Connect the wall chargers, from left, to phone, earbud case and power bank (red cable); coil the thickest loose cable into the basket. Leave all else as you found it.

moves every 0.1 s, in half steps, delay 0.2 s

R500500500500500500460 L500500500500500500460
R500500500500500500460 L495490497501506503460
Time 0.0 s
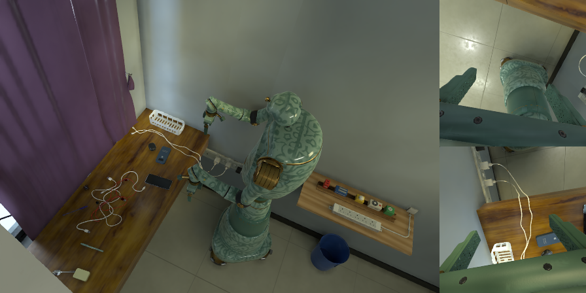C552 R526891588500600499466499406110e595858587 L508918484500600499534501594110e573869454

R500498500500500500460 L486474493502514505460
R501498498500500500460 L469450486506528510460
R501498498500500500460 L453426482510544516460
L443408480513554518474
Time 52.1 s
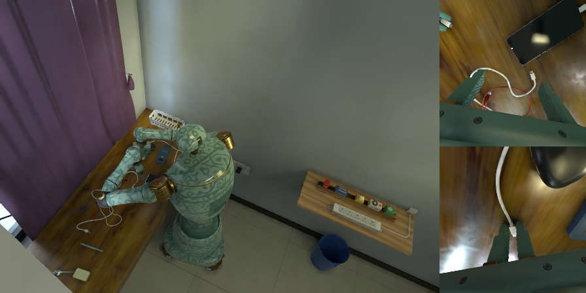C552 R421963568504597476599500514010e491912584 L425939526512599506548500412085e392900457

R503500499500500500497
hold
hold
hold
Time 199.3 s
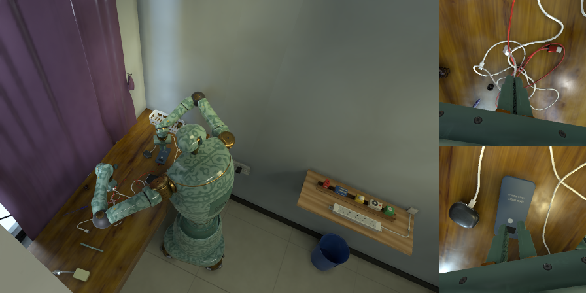C552 R453943576500600500598500518016e506851610 L386937491500600501579500438001e400879420

L500498500
hold
hold
hold
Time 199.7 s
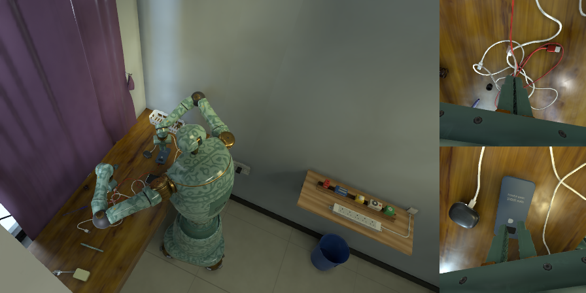C552 R453943576500600500598500518016e506851610 L386937491501600500579499438001e399879420

hold
L495500509500494500500
L487502520500488500500
L476504533500482500500
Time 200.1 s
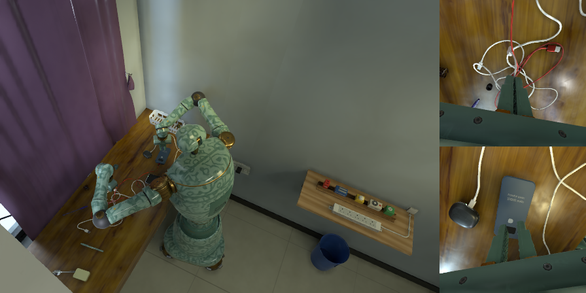C552 R453943576500600500598500518016e506851610 L386937491501600500580499440001e399879421

L472504542500476500500
L470504545500474500500
L468504544501474503500
L468504544501474503500
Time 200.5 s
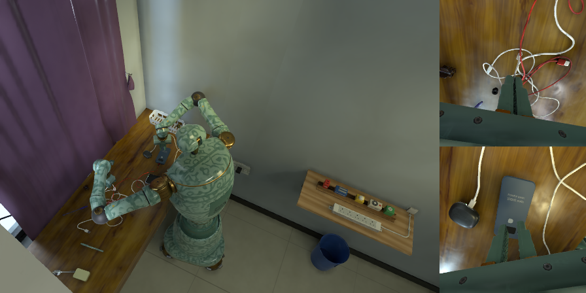C552 R453943576500600500598500518016e506851610 L380939500501600500589499454001e395883429

L471504543500474500500
L477502536500480500500
L483500525502486501500
L492500512501492503500
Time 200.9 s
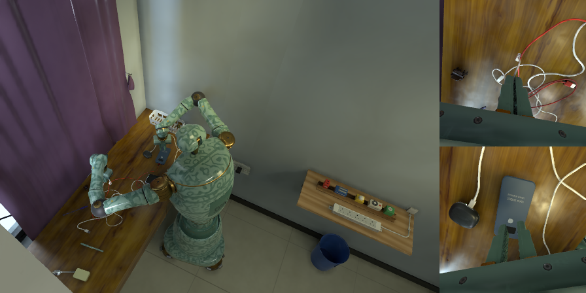C552 R453943576500600500598500518016e506851610 L374940509501600500596499470001e391886439

hold
hold
L500498500
hold
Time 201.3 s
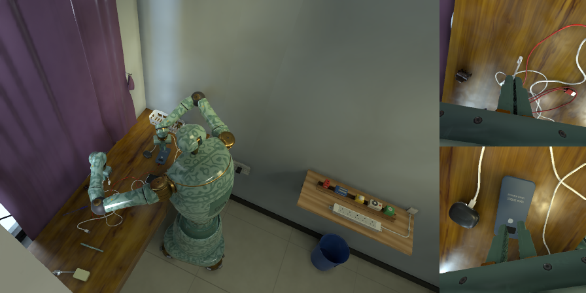C552 R453943576500600500598500518016e506851610 L372940510500600500597500474001e391886441

hold
hold
hold
hold
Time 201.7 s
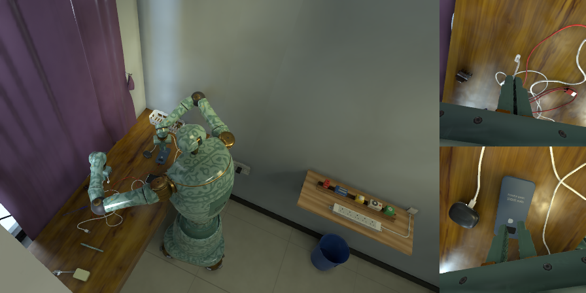C552 R453943576500600500598500518016e506851610 L372940510500600500596500474001e391886441

hold
L497500505
L493502514
L486502527
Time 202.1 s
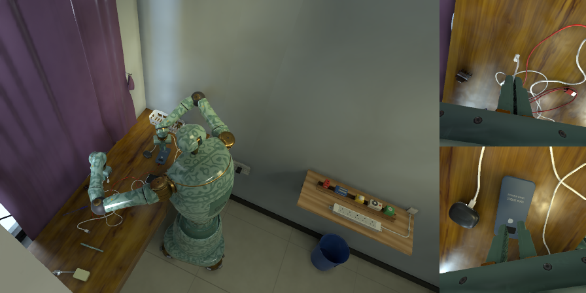C552 R453943576500600500598500518016e506851610 L372940511500600500597500474001e391886441

L481504533
L482506536
L485510533
L496514521
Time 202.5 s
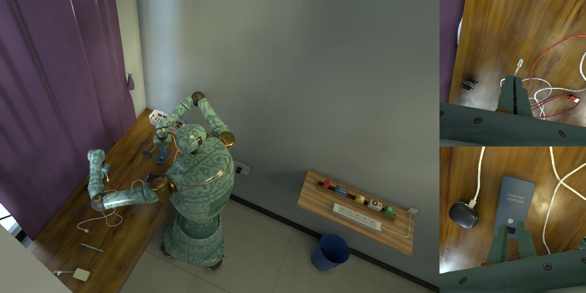C552 R453943576500600500598500518016e506851610 L368941518500600500596500474001e390888449

L509518505
L519520494500502500500
L523522490502506501500
L525526486502510501500
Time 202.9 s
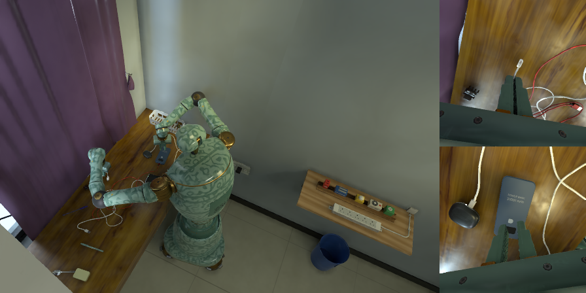C552 R453943576500600500598500518016e506851610 L370946519500600500596500473001e390890451

L525526486500512500500
L525526486498512499500
L524526488500512500500
L524528488500512500500
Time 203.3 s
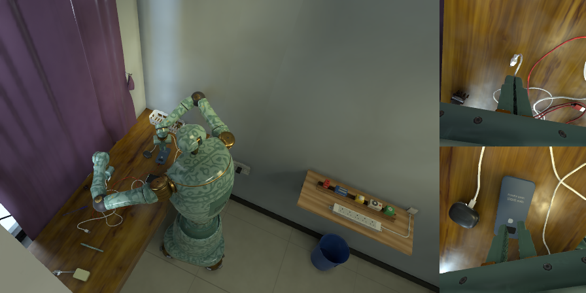C552 R453943576500600500598500518016e506851610 L375952517500600500593500464001e391892447

L523528487500510500500
L520528488500508500500
L519528489500506500500
L514526494500504500500
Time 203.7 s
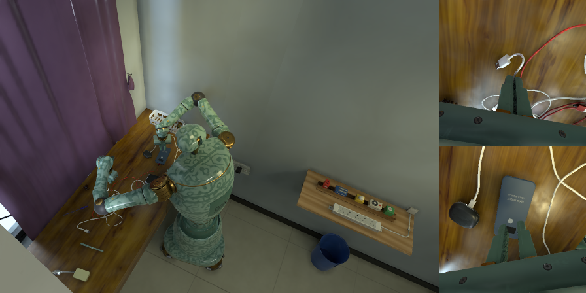C552 R453943576500600500598500518016e506851610 L380958514500600500591500458001e392895444

L512524495
L506518496500502500500
L504512497
hold
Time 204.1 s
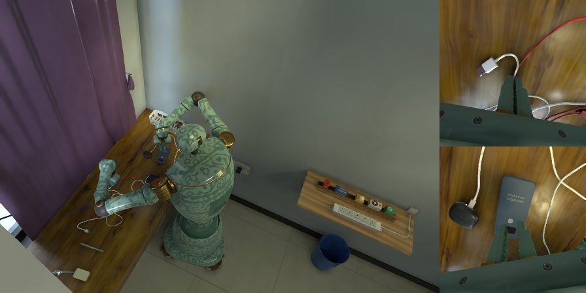C552 R453943576500600500598500518016e506851610 L382963513500600500590500456001e393897443

hold
L500500500
hold
hold
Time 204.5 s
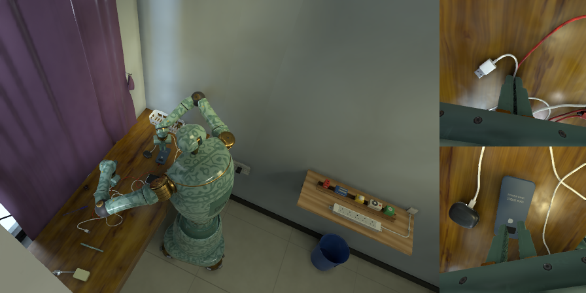C552 R453943576500600500598500518016e506851610 L382963513500600500590500456001e393897443

hold
hold
L500498500500500500511
hold
hold
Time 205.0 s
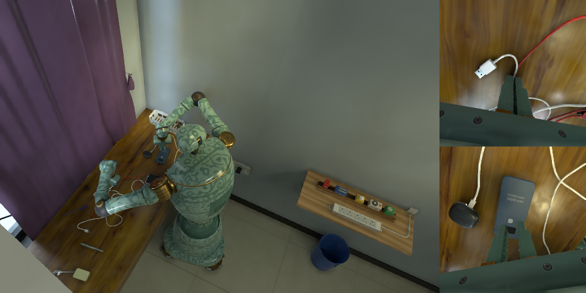C552 R453943576500600500598500518016e506851610 L382963513500600500590500456001e393897443

hold
L503498499
hold
hold
hold
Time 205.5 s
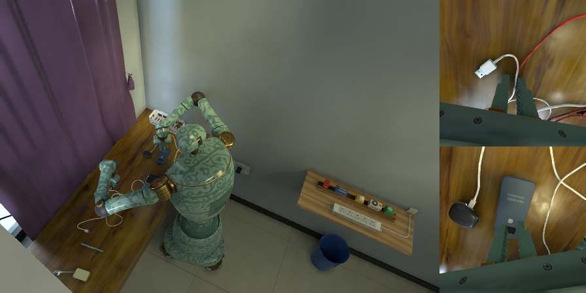C552 R453943576500600500598500518016e506851610 L382963513500600500590500456012e393897443

L501490498
L502482496500502500500
L508472493500512500500
L516466486500526500511
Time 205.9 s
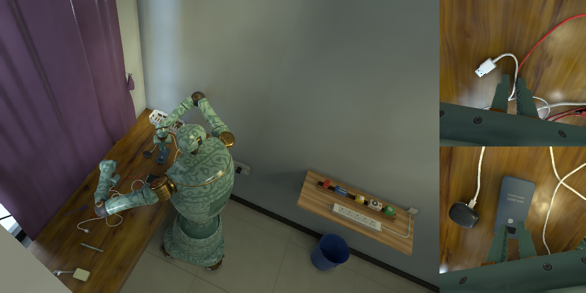C552 R453943576500600500598500518016e506851610 L382960513500600500589500454012e393896442

L525464477500544500500
L532464469500556500500
L534466464500562500500
L537470463500566500500
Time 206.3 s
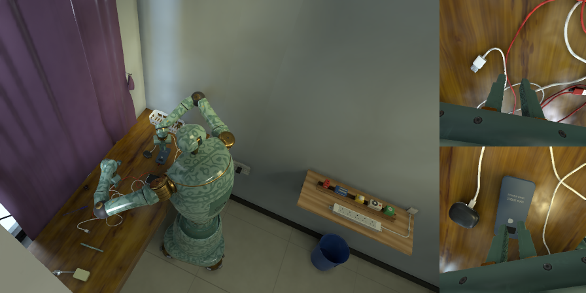C552 R453943576500600500598500518016e506851610 L387954508500600500572500431023e394892437

L539478464500568500500
L539488464500566500500
L541500465500566500500
L540512466500566500500
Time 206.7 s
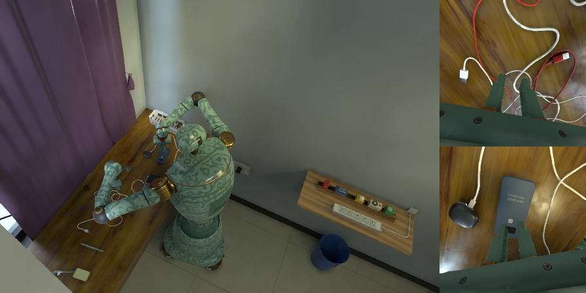C552 R453943576500600500598500518016e506851610 L395949501499600501530501405023e396888428

L540518466500566500500
L540518466500566500500
L539518468500564500500
L536518469500558500500
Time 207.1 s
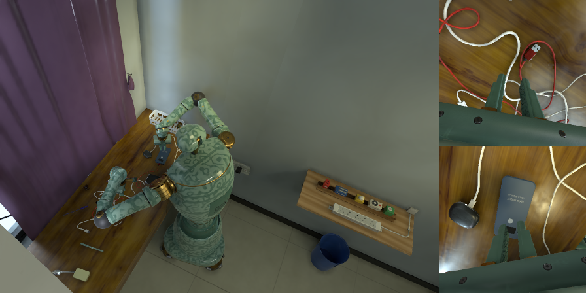C552 R453943576500600500598500518016e506851610 L404952493499600501480501402023e399886422

L526512475498544499500
L517508484498528499500
L510504494500514500500
L504500497
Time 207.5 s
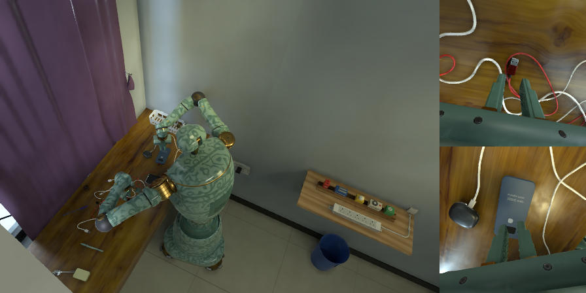C552 R453943576500600500598500518016e506851610 L410955488500600500448500414023e402885418

hold
hold
L503506499500500500497
L504512497
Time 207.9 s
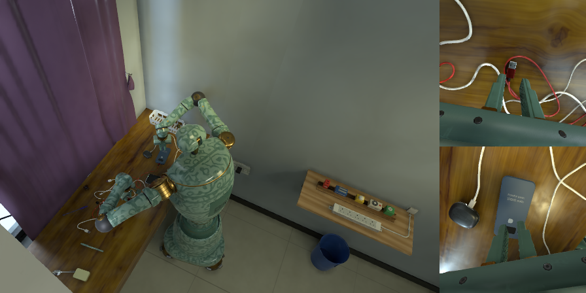C552 R453943576500600500598500518016e506851610 L410955488500600501447500415023e402885418

L507518495
L507522495
L507520495
L505514496
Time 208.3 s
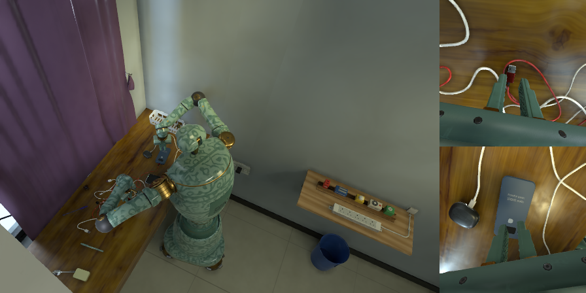C552 R453943576500600500598500518016e506851610 L411960487500600500447500415020e402886418

hold
hold
hold
L502502501
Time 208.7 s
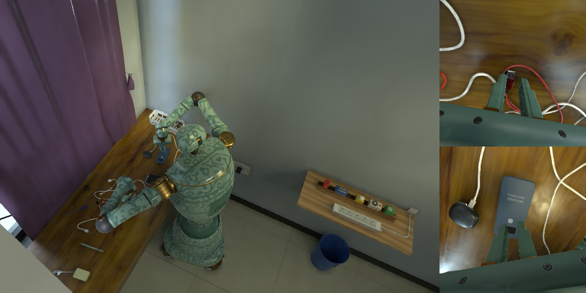C552 R453943576500600500598500518016e506851610 L412961487500600501447500415020e402886418

L502504501
L500506500
L501506498
L500500500
hold
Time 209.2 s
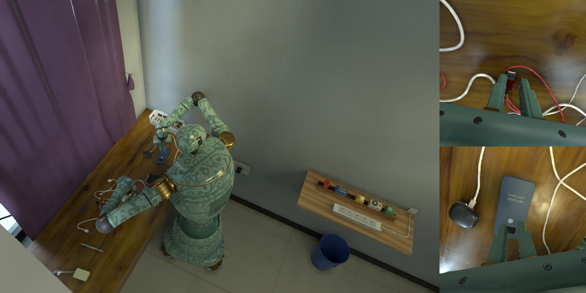C552 R453943576500600500598500518016e506851610 L412962487500600501447500415021e402887418

hold
hold
hold
hold
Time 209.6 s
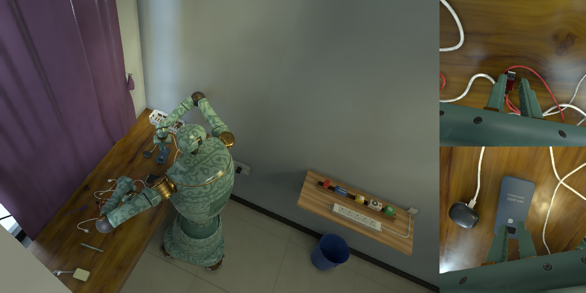C552 R453943576500600500598500518016e506851610 L412962487500600501447500415020e402887418

L501500498500500500540
L501500498500500500540
L501500498500500500540
L502500501500500500518
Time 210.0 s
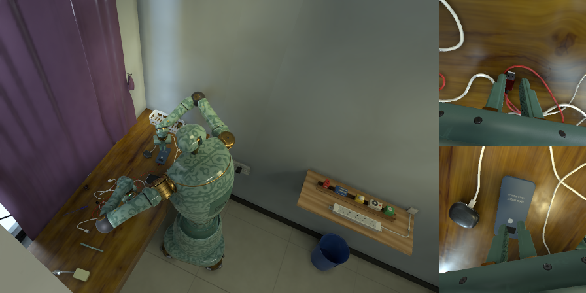C552 R453943576500600500598500518016e506851610 L412962487500600501447500415053e402887418

hold
hold
hold
hold
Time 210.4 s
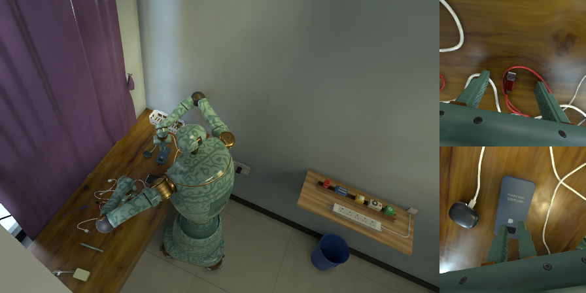C552 R453943576500600500598500518016e506851610 L412962487500600500447500415071e402887418

hold
L501500498
hold
hold
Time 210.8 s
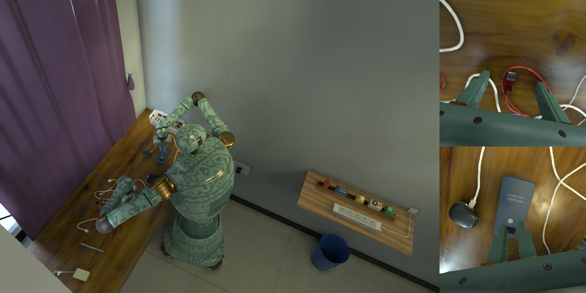C552 R453943576500600500598500518016e506851610 L412962487500600501447500415071e402887418

L500498500
L500494500
L500492500
L500490500
L500490500
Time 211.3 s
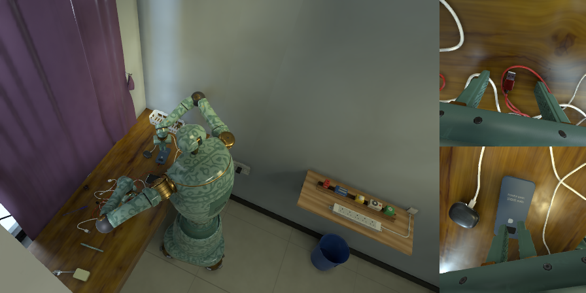C552 R453943576500600500598500518016e506851610 L412961487500600501447500415071e402887418

L500492500
hold
hold
hold
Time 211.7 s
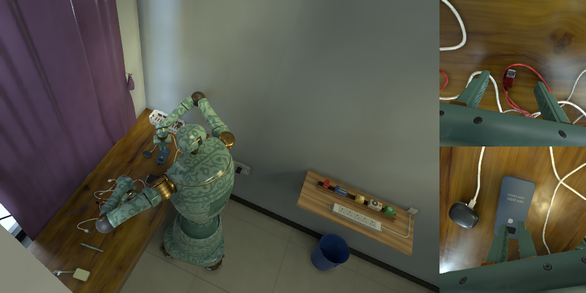C552 R453943576500600500598500518016e506851610 L412960487500600501447500415071e402886418

L502502501500502500460
L504502502500502500460
L504502502500502500470
L504502500
L503502499
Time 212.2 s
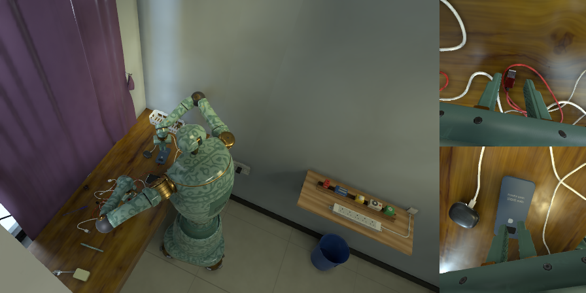C552 R453943576500600500598500518016e506851610 L412960487500600501446500416021e402887418

hold
hold
hold
L500502500
L500504500
